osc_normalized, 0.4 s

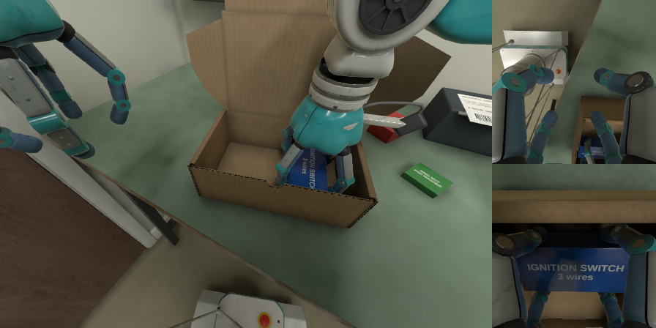R 356 -61 834, 2 0 -100, -63 78 -1, 76, tips 0 -45 123, 45 0 123, 0 44 123, -44 0 123. L 279 204 950, 1 3 -100, 70 72 3, 60, tips 0 37 123, 37 0 123, 0 -37 123, -37 0 123. Base. Head 8 48. Camera 155 11 1060, 66 9 -74, 14 -99 0

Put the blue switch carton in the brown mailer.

[0.000, 0.001, -0.050, 0.000, 0.000, 0.000, 0.02, 0.000, 0.000, 0.000, -0.005, 0.006, -0.001, 0.006, -0.005, -0.001, 0.004, 0.006, -0.001, 0.000, 0.000, 0.000, 0.000, 0.000, 0.000, 0.05, 0.000, 0.000, 0.000, 0.000, 0.000, 0.000, 0.000, 0.000, 0.000, 0.000, 0.000, 0.000, 0.000, 0.000, 0.000, 0.000, 0.000]
